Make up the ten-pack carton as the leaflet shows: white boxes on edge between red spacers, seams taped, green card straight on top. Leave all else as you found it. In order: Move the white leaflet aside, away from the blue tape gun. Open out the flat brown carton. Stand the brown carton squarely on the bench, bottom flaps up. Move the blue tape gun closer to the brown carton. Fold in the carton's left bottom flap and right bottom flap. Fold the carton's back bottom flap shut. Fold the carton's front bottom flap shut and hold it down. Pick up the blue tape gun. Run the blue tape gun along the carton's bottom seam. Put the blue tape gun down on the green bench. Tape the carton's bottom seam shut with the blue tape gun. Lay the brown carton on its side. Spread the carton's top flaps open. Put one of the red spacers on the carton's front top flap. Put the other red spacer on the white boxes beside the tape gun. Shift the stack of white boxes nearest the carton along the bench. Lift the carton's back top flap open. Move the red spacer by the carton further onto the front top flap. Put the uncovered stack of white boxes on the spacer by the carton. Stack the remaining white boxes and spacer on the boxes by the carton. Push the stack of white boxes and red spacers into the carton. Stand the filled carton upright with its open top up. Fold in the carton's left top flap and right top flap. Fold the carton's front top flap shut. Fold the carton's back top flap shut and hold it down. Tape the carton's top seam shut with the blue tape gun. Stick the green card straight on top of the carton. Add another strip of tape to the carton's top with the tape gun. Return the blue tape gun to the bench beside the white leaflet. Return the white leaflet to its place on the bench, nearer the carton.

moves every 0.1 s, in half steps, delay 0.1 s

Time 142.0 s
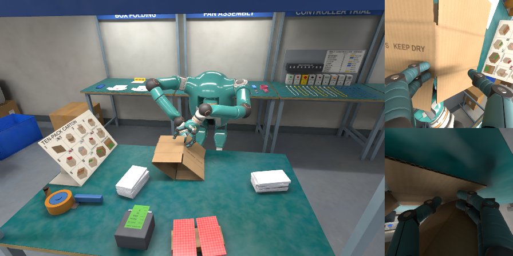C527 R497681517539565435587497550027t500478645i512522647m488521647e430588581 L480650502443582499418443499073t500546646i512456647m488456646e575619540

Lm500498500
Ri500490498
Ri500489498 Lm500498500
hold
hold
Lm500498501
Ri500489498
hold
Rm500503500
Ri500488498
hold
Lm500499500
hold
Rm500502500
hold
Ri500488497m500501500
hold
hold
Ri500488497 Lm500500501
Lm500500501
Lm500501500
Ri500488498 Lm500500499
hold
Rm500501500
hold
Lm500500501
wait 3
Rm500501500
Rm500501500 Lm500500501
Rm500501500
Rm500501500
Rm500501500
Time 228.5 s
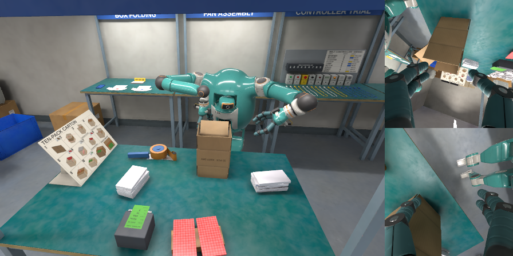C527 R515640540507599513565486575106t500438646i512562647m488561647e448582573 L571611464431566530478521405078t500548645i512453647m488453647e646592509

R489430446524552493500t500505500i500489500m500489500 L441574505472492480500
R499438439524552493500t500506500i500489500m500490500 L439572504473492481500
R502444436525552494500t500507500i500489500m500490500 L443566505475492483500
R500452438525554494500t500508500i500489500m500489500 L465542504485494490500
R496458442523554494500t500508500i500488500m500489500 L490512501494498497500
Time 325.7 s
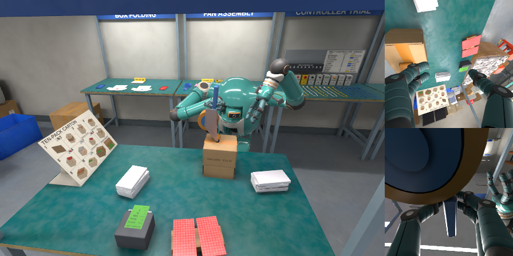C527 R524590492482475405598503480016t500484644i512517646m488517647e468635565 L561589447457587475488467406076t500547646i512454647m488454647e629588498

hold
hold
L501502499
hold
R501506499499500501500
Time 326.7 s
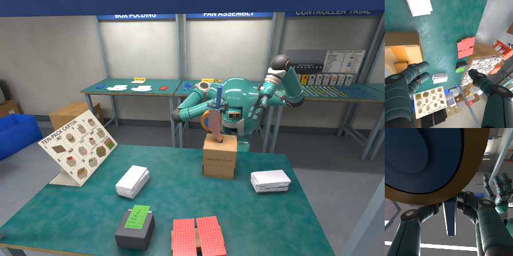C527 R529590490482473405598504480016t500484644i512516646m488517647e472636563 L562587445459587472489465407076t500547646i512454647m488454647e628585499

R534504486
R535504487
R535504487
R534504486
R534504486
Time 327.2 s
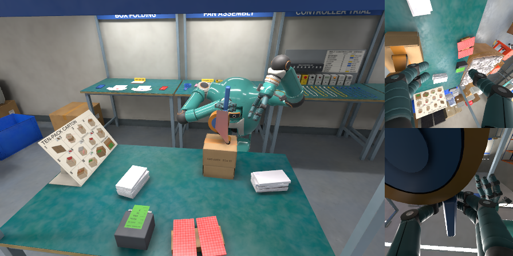C527 R538590486482474405598504480016t500484644i512516646m488517647e481636557 L562587445459587472488465407076t500547646i512454647m488454647e628585499

R528504489
hold
hold
hold
R511504497
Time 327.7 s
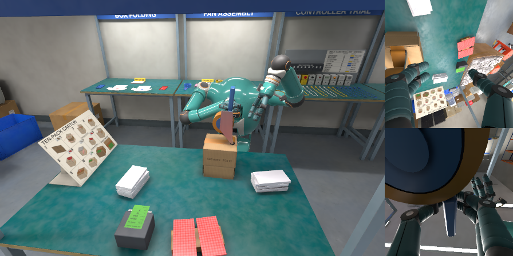C527 R543590485482474405598504480016t500484644i512516646m488517647e486636554 L562587445459587472488465407076t500547646i512454647m488454647e628585499

R523502494
R535498493503500506500
R545494492504502513500
R550496490506502520500
R550500490506500525500
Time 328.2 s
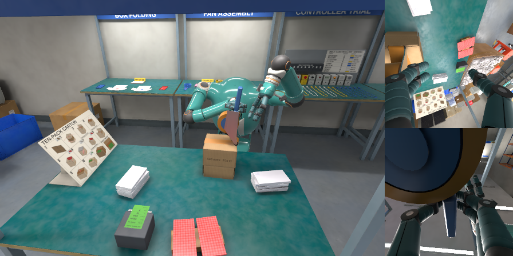C527 R553590483483475405597513480016t500484644i512517646m488517647e494633550 L562587445459587472488465407076t500547646i512454647m488454647e628585499

R550500490505500528500e521468485
R550500490505500528500e524466485
R550502490506498525500e526472486
R552506490505498528500i500481491e530474487
R562518489508500537500e535472487
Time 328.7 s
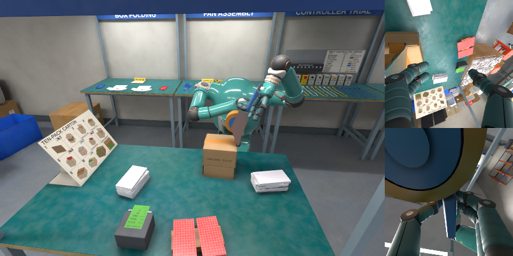C527 R565591480489476403592535481016t500484644i512517646m488517647e500626547 L562587445459587472488465407076t500547646i512454647m488454647e627585499

R574532486510500547500e544470488 L494504506t500496500i500503500m500504500
R579542484511500554500e548472489 L472532531506500492500i500504500
R579546484512500555500e552472490 L446558559510500482500t500496500m500504500e482504498
R575552485512500555500t500519492i500480491e552474493 L433572572513500479500t500500499i500500499m500501500e477494503
R568556486512500552500e550480496 L433572575514500477500t500497500i500502500m500503500e469492503
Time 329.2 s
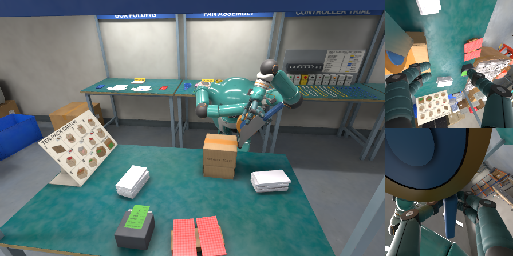C527 R586602476498483402566574486016t500484644i512517646m488517647e512619544 L553596454467591477486471405069t500544646i512457647m488458647e625586498

R557562489511500551500e544486499 L436572572514500477500t500499500m500501500e455498503
R548570492511498551500e535492502 L436572572514500480500t500497500i500503500m500503500e448500507
R545574492511498551500e538496502 L433574572514500480500t500499500i500501500m500500499e439502507
R541566493511500548500e542496503 L433572572513500479500e428510509
R524540496507500530500i500478490e530498502 L435574570513500479500t500501500m500499500e422514512
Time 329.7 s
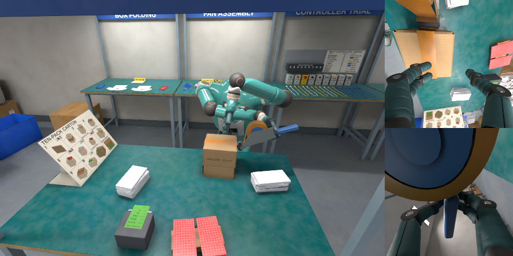C527 R602621473504493400524597494016t500484644i512518647m488517647e525616544 L535616475486598489481487403065t500541645i512459647m488460646e613585500

R507512499504500510500 L437576565514500480500e426512517
L453566546510500487500e446514511
L473556527504500493500
L490550510503500497500
R500494500500500503500 L494538503
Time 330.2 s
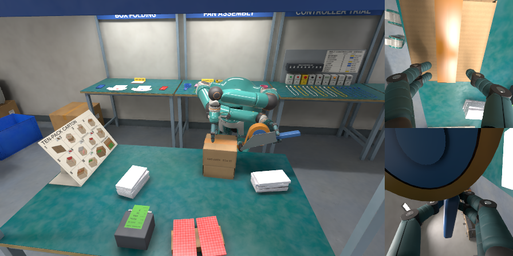C527 R604625472504495400516599496016t500484644i512518647m488517647e528616544 L523635488499600498481498402066t500542645i512459647m488459647e596590503

R500498500 L500524500
hold
hold
hold
hold
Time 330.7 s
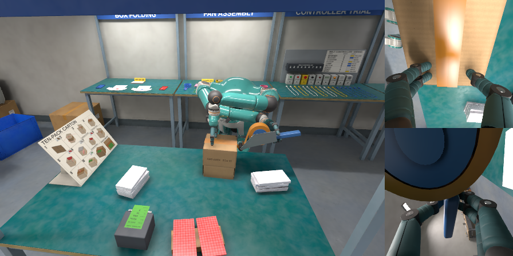C527 R604624472504495400516599496016t500484644i512518647m488517647e528616544 L523639488499600499481499402066t500542645i512459647m488459647e596593502

R500498503
hold
hold
hold
L500504500
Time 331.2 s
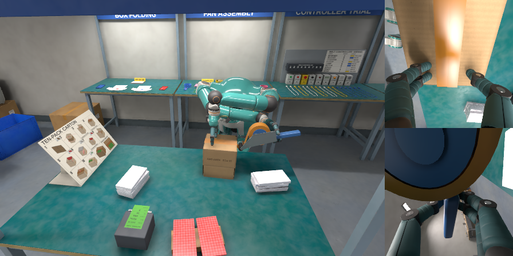C527 R604624473504495400516599496016t500484644i512518647m488517647e528616544 L523639488499600499481499402066t500542645i512459647m488459647e596593502

L500508500
R500498500 L500512500
L501514499i500499500
Rt500517493i500477489 L500514497
hold
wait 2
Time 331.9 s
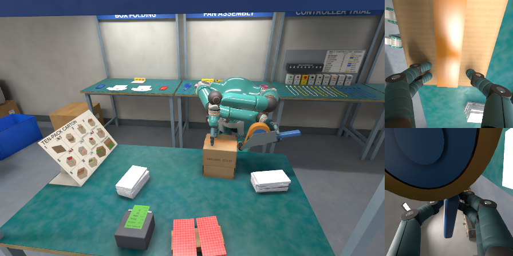C527 R604624473504495400516599496016t500484644i512518646m488516647e528616544 L523639488499600500480500402066t500542645i512459646m488459646e596593502

Lm500499501e503488500
Li500498501e506468503
Le504462507
Re500500500 Le504462510
L500514500e500456511
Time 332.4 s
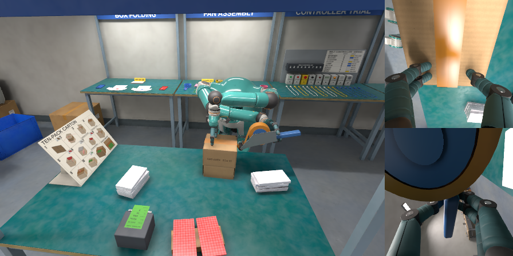C527 R604624473504495400516599496016t500484644i512518646m488516647e528616544 L523639488499600500480500402066t500542645i512459646m488459646e597585504

Le501460513
Li500499502e500462514
Le497466514
Lm500499502
hold
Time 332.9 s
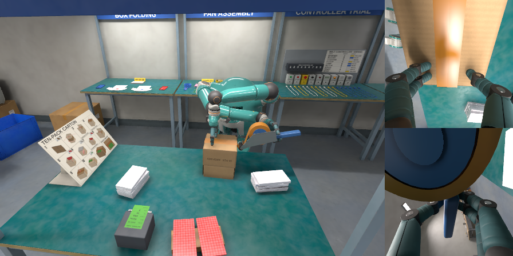C527 R604624473504495400516599496016t500484644i512518646m488516647e528616544 L523639488499600500480499402066t500542645i512459646m488459646e596577507

L500514497497500500500
hold
hold
R500500500501500504500
R497504503503500509500 Lm500499500
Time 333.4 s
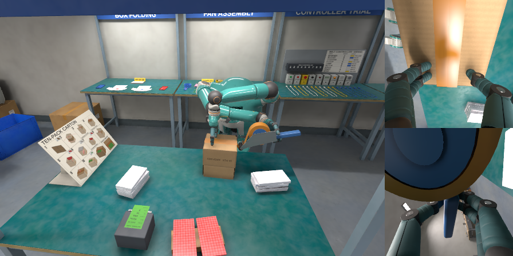C527 R604624473504495400516599496016t500484644i512518646m488516647e528616544 L523638488499600500480500402067t500542645i512459647m488459647e596576508

R497506506503500514500 Li500499500m500500499
R497506506503498514500
R497506506504498513500
R494506503503500511500
R493506501503500509500 Lm500500501
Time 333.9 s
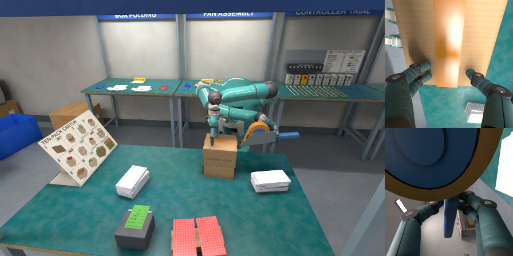C527 R603626475506498400506600499016t500484644i512518646m488516647e527615544 L523639488499600500480500402067t500542645i512459646m488459646e596576508

R493506499501500507500
R493506499501502507500
R496508499503502509500i500475488 L501514499
R494508500503500511500 Lm500501501
R493508499503500511500
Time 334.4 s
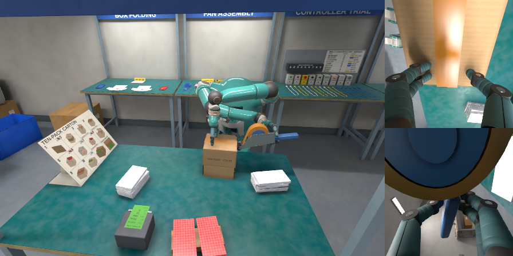C527 R603628475506500400501600500016t500484644i512519646m488516646e527615544 L523639488499600500480500402067t500542645i512459646m488459646e596576507

R493510499501502510500
R493514499501502507500 Li500499501
R493518499501502507500
R492520497503502509500
R492520497
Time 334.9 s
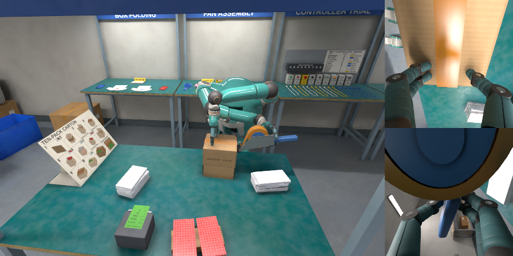C527 R603632475506500400496600500016t500484644i512520647m488515646e526616544 L523639488499600500480500402066t500542645i512459646m488459647e596576507

R492520497501502507500
R493516499
R493508499
hold
hold
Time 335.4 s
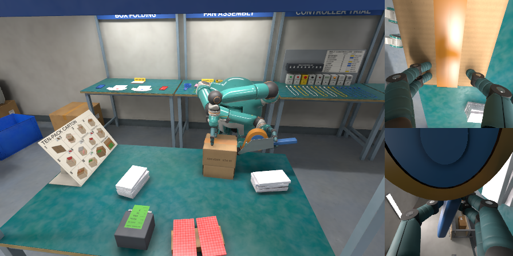C527 R603635475506501400494600500016t500484644i512520647m488515646e527618544 L523639488499600500480500402066t500542645i512459646m488459647e596576507

R477474500497502486500
R462446504495502466500 Li500498501
R456434504495502460500 L500514497
R459434504493502459500
R459440504493502462500
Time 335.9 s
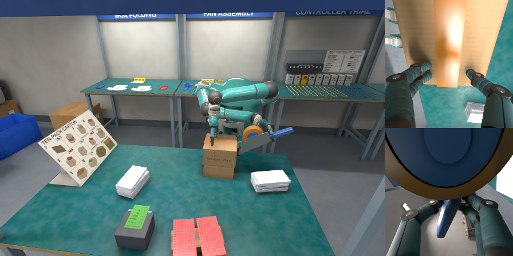C527 R596624476505495400520598496017t500484644i512520647m488515646e520618544 L523639488499600500480500402066t500542645i512459647m488459647e596576507

R456450507493502465500
R455456508493500467500
R453460507493500470500t500517494i500473487m500483493
R453466507493502473500
R458472505494502477500e467504504
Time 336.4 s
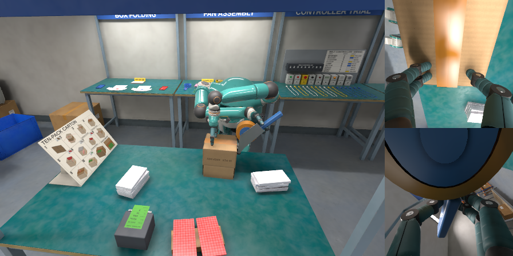C527 R583610479501486401555583489017t500483645i512520647m488515646e508621545 L523639488499600500480500402066t500542645i512459647m488459647e596576507

R472484503497500489500e477498503
Re490498501
hold
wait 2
R500502497
R514506494503502509500
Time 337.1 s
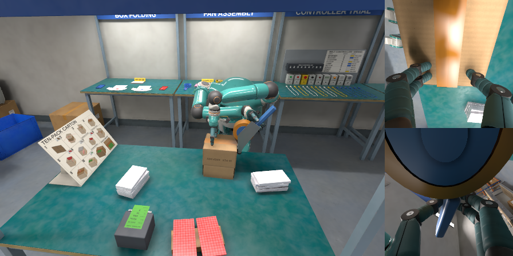C527 R579608479500485401561578488017t500483645i512520646m488514646e505622545 L523639488499600500480500402066t500542645i512459647m488459647e596576507

R530510490503502514500
R540510489501500516500t500519492m500485493
R540508489501500513500 L503508494t500504500i500493501m500496500
R540508489503500511500 L510476479494500503500t500505500i500491501m500494500
R538508490501498513500e534488497 L523440458490500507500i500490501m500493500
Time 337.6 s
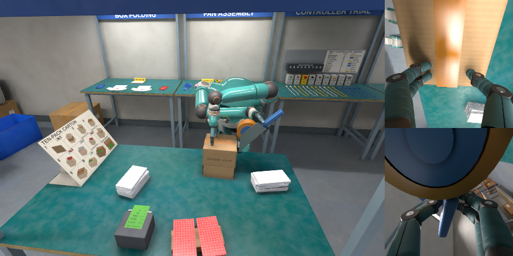C527 R587610477500486401554583488017t500482645i512519646m488514646e512621544 L523639488499600500480500402068t500543645i512458647m488458647e596576507

R540506492501498513500e534486497 L541416445489500514500i500497500m500497500
R535506493503500511500e533490499 L560418438487500518500i500502499
R524506496e523496500 L567420434486500523500m500501500
Re508496500 L567420434486500523500
R500500500500500503500 L568422435487500521500
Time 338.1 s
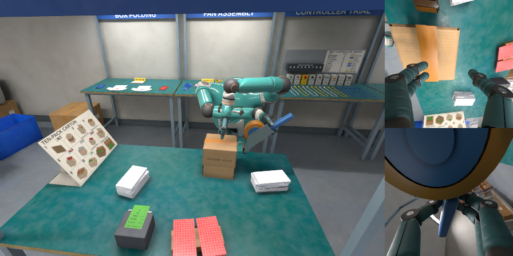C527 R596612475502487401547587489016t500482645i512518646m488514646e521619544 L535619472485598489481487403077t500547645i512453647m488453647e613569506

R497492500 L565422435487498521500
R491452503499500496500 L565422435486498520500
R482410504499500487500 L567422434486500520500
R462406510497500483500 L565422435487500521500
R439420512494500480500 L561428440487500518500
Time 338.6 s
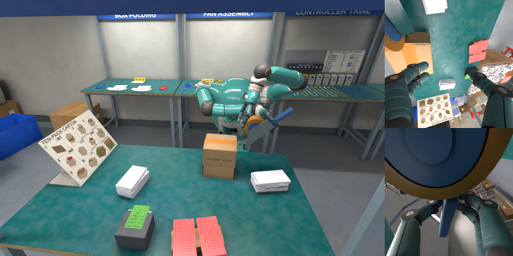C527 R594602475501486401552585489016t500482645i512518646m488514646e520615543 L554597454466591477486471405077t500547645i512453647m488453647e632566507

R419436515494500477500e431488504 L537458463491500511500
R407446519496500476500e421494508 L511486489
R398462522494500477500e414508515
R394476521493500476500e409520522
R392482519494500475500e412524528
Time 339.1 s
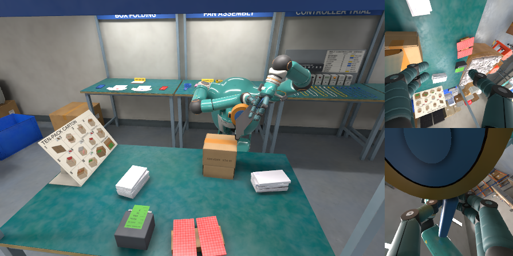C527 R572586480498482402569571485016t500482645i512518646m488514646e500613545 L562586445458586471489464407077t500547645i512454647m488453647e637566508

R394484521496500476500e415526533
R392482522494500475500t500520491m500486494e416524541
R392482522494500475500e419522546
R392492519494500477500e420528553
R391508515494500477500e423534562 L500502500
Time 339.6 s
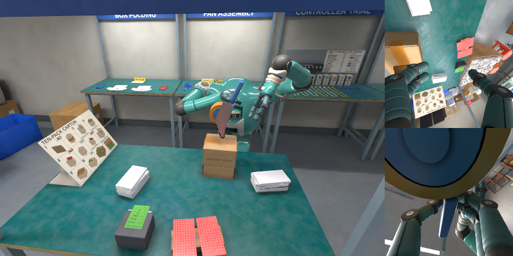C527 R542581486493478403585550483016t500482645i512518646m488514646e476620555 L562586445458586471489464407077t500547645i512454647m488453647e637566508

R390524513494500477500e423540573
R388536515496500479500e427544583
R390542513496500479500e434544590 Le501494504
R391546512496502479500e441540594
R394550515496502479500e450536597
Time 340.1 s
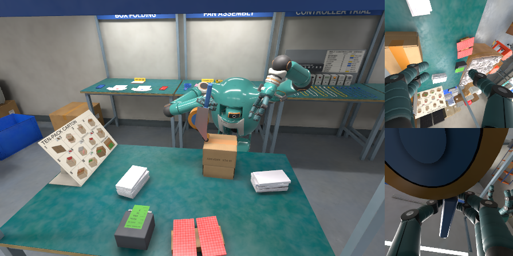C527 R511588490489475404594529481016t500482645i512518645m488514646e455632577 L562587445458586471489464407077t500547645i512454647m488453647e637566508

R395554519496500479500t500521491i500477489m500487495e458536603
R397554526494500477500e464532606
R398554533496500476500e472526606
R402554540496500476500e480522607
R404552547494500477500
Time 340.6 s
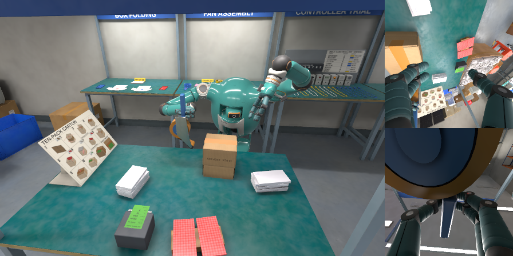C527 R482603496483474405598507481016t500482645i512517645m488514646e444641606 L562587445458586471489464407077t500547645i512454647m488453647e637565509

R411550555496500479500
R412548562497502477500
R413548566496502476500
R413548569494500477500
R413546569496500479500
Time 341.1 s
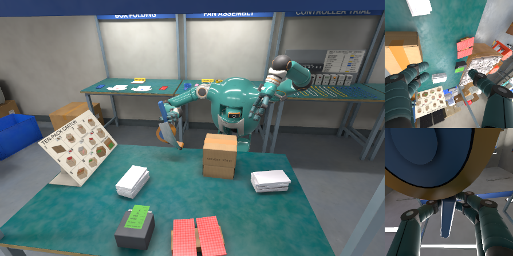C527 R456618512478475406597485481016t500482646i512517645m488514646e444647636 L562586445458586471489464407077t500547645i512454647m488453647e637565509

R418546567496502479500 L500500500
R429552559494502480500t500522490i500479491
R442556543499502482500
R460550508516510479500
R476544476533518473500
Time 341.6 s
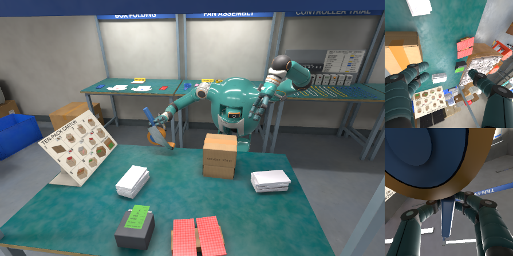C527 R435633528473477406592466482016t500481646i512516645m488514645e457659657 L562587445458586471489464407077t500547645i512454647m488453647e637565509

R482546462541520471500
R480552463544522471500
R478552469545524469500
R476548473545522469500t500523489i500481491m500488496
R478544474544522471500
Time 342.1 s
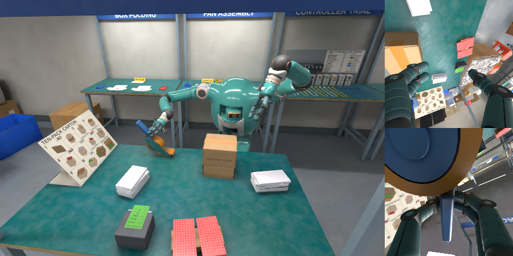C527 R429648520455521413575455451016t500481646i512515645m488514645e441632644 L562587445459586471489464407077t500547645i512454647m488453647e637565509

R480542477543522469500
R483544480544520468500
R483548480544520468500
R486552483544522468500
R489554486545522469500
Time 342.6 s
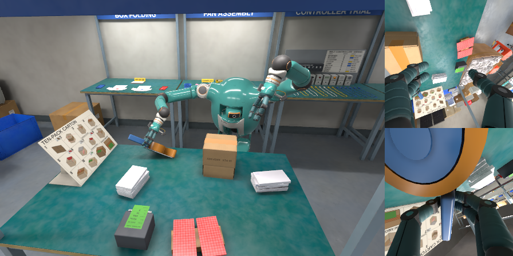C527 R422661515453565441549464421016t500481646i512516645m488514646e438627623 L562587445459586471489464407077t500547645i512454647m488453647e637565509

R489556491545520469500
R493560496543520469500
R493558499541522471500
R493554501540522472500
R497532500526514483500t500523489i500482493m500486495
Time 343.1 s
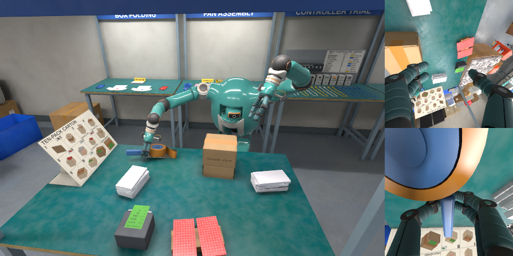C527 R419678513469594483524490403016t500482645i512515644m488514646e444631597 L562587445459586471489464407077t500547645i512454647m488453647e637565509

R500510500
hold
hold
R499504499t500518492i500486495m500489496
R499504499500500500500t500506498i500495499m500496499
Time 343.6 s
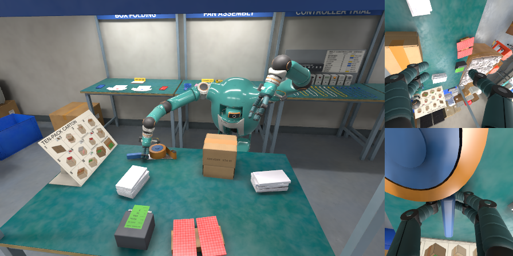C527 R419682514476597495518500402016t500482645i512515644m488515646e447631590 L562586445458586471489464407077t500547645i512454647m488453647e637565509

Rt500499500i500501500m500501500
Rt500498500i500502500m500502500
Rt500497500i500503500m500504500
Rt500497500i500504500m500505500
Rt500489500i500513501m500514500
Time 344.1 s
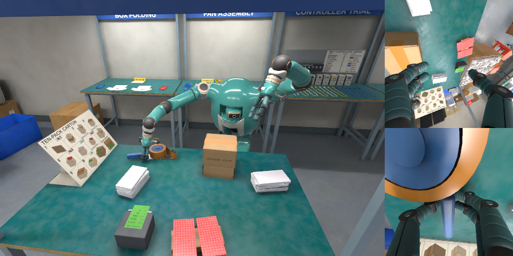C527 R419682514476597496518500402022t500478646i512518645m488517647e447631589 L562587445458586471489464407077t500547645i512454647m488453647e637565509

Rt500491500i500511501m500512500
R500500500
Ri500504501
hold
hold
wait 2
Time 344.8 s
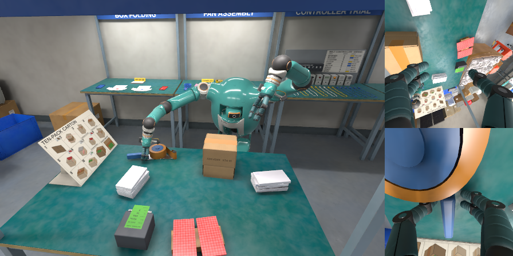C527 R419682514476597496518500402044t500469646i512530647m488530647e447631590 L562586445458586471489464407077t500547645i512454647m488453647e637565509

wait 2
R500496500
R507472501
R514446503
R516434504
R514438503
R510462501
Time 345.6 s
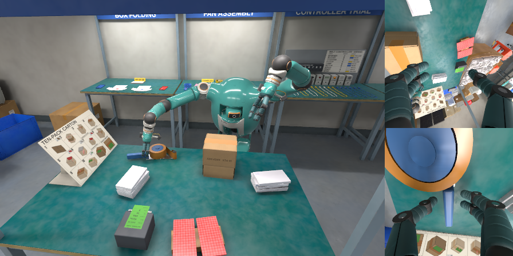C527 R421672514476597495518500402044t500469646i512530647m488530647e446628590 L562586445458586471489464407077t500547645i512454647m488453647e637565509

hold
hold
hold
B501499505
B504497519
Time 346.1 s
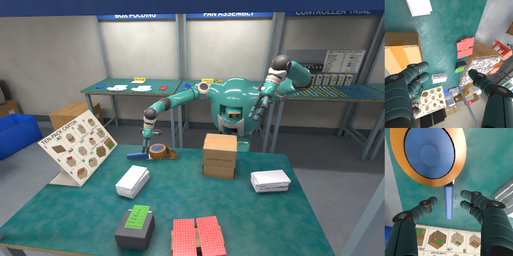C527 R423667514476597495518500402044t500469646i512530647m488530647e446626590 L562587445458586471489464407077t500547645i512454647m488453647e637565509

B508496537
B511495548
B511494548
B509495536
B504498518
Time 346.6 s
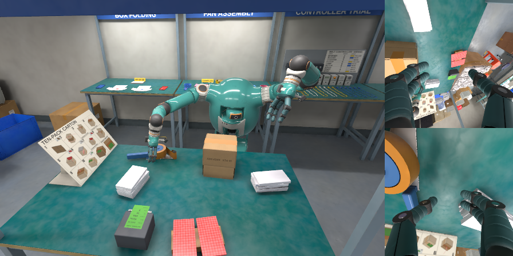C527 R437668487477597492534500406044t500469646i512530647m488530647e448626565 L586587440463586465504464407077t500547645i512454647m488453647e650565515

hold
hold
hold
hold
hold
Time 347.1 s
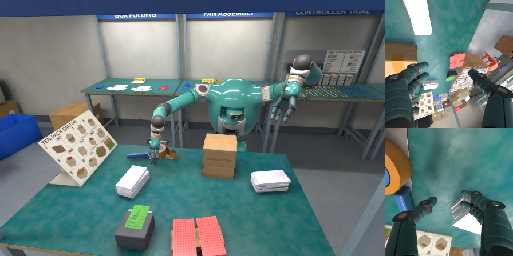C527 R438668486477597492534500406044t500469646i512530647m488530647e448626564 L587586441464586465505464407077t500547645i512454647m488453647e650565516

hold
R523490503503514480500t500498500i500502500m500502500 L493530516515496518500t500499500i500502500m500502500
R542482503507528459500t500492500i500507500m500507500 L484560532529492538500t500496500i500505500m500505500
R551480503509532452500i500507500m500507500 L484574535536490545500
R549482505509530452500e511490480 L483572537536490545500i500505500m500505500
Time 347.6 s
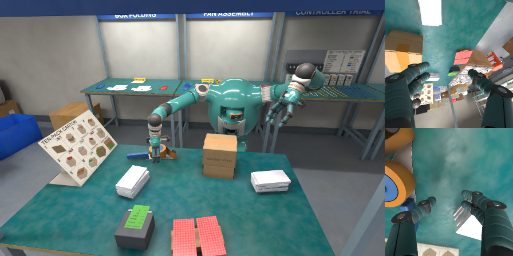C527 R444665487496600497521498402052t500465646i512534647m488534647e450625562 L584595445449583475514479403072t500545645i512456647m488456647e656570515

R545484506509530452500e506486489 L480570539536490545500t500495500i500505500m500505500
R544484507509532452500e499486496 L481570541536490545500
R547484507510532453500e497498503 L481572538536490545500
R548484506510532453500 L481574538536490545500t500498500
R549484507509532452500 L480572539536490545500t500497500i500503500m500503500
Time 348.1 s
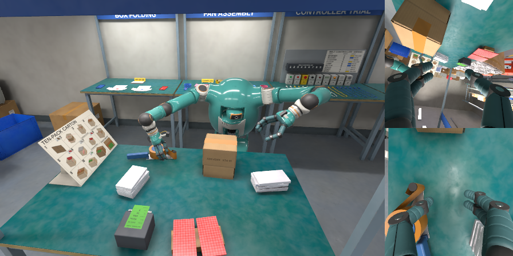C527 R458660489540591500491504401059t500461646i512537647m488537647e451623560 L578615456420559493524521405061t500540645i512461647m488461647e672585517

R549484507509532452500 L480572539535490544500t500499500i500501500m500501500
R548484509509532452500 L480572539535490544500
R549484507509530452500 L479572538534490545500
R549486507509530452500 L477572539535490547500
R549488507509532452500 L479574541536490545500
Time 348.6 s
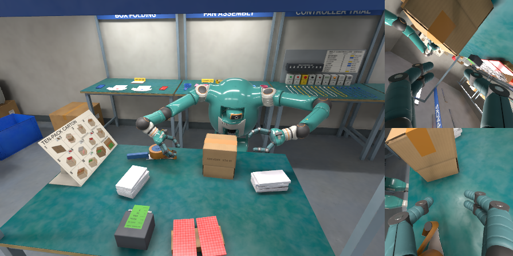C527 R473655490576565489467522408059t500461646i512537647m488537647e449633566 L572634467402522497516560421059t500538645i512463647m488463647e681604520

R548490509509532452500 L479574541536490545500
R548490509509532452500 L479574541536490545500e497624520
R551488509509532452500 L479574541535490544500e489630528
R551486509509532452500 L480568537532490541500e481626535
R552486510507532451500 L489544523521492527500
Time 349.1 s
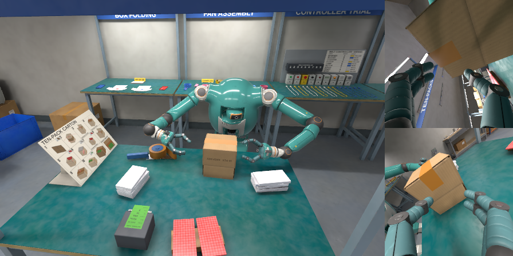C527 R487651492590528467457548423059t500461646i512537647m488537647e449652581 L566654479402482488491584447059t500538645i512463647m488463647e681636525

R551486509506532452500
R548492509509532452500 L499502501
R541498507509532452500
R534510506509532452500
R525520506507532451500
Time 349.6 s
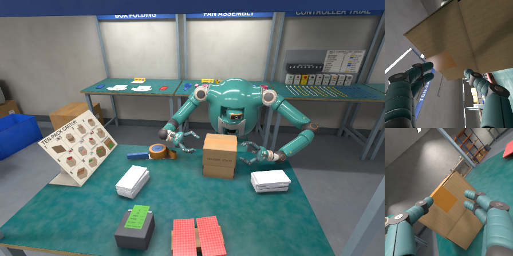C527 R500648494580492441464572441059t500461646i512537647m488537647e458672599 L565657481404475485485586451059t500538645i512463647m488463647e679646528

R517530503506532452500
R510534501507530456500
R504524501504518473500
hold
R499500499501500499500 L500500500
